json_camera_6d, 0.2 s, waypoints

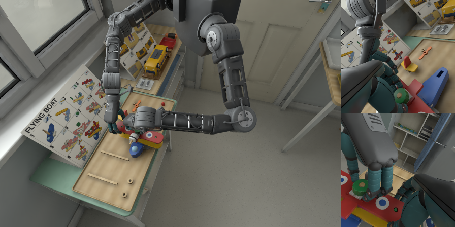R -237 62 905, 20 64 74, -33 76 -56, 47, tips 15 14 124, 24 76 125, 6 76 126, -10 43 56. L -154 75 869, 4 60 80, 79 48 -39, 34, tips 16 -22 125, 24 -72 125, 6 -71 125, -10 -43 56. Base. Camera 867, -3 -59 -81
{"right": {"position": [-0.237, 0.062, 0.905], "rotation": [0.920, 0.134, -0.367, -0.333, 0.761, -0.557], "gripper": 0.047, "thumb": [0.015, 0.014, 0.124], "index": [0.024, 0.076, 0.125], "middle": [0.006, 0.076, 0.126], "ring": [-0.010, 0.043, 0.056]}, "left": {"position": [-0.154, 0.075, 0.869], "rotation": [0.615, -0.645, 0.453, 0.788, 0.476, -0.390], "gripper": 0.034, "thumb": [0.016, -0.022, 0.125], "index": [0.024, -0.072, 0.125], "middle": [0.006, -0.071, 0.125], "ring": [-0.010, -0.043, 0.056]}, "base": [0.000, 0.000, 0.000]}

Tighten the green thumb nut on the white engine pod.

{"right": {"position": [-0.236, 0.062, 0.906], "rotation": [0.921, 0.133, -0.367, -0.332, 0.761, -0.557], "gripper": 0.032, "thumb": [0.017, 0.029, 0.122], "index": [0.023, 0.069, 0.124], "middle": [0.005, 0.068, 0.123], "ring": [-0.010, 0.043, 0.056]}, "left": {"position": [-0.153, 0.075, 0.870], "rotation": [0.188, -0.793, 0.580, 0.982, 0.132, -0.138], "gripper": 0.034, "thumb": [0.016, -0.021, 0.124], "index": [0.024, -0.070, 0.125], "middle": [0.006, -0.071, 0.125], "ring": [-0.010, -0.043, 0.057]}, "base": [0.000, 0.000, 0.000]}
